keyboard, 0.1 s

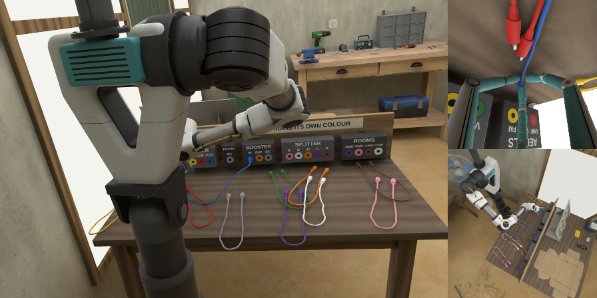R -277 597 1137, -36 82 45, -93 -29 -23, 13, tips 0 -13 199, 11 6 199, -11 7 199. Base. Camera 616, -5 40 92, 99 11 0

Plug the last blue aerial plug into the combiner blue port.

> f1 x7 thumb 0 1 0
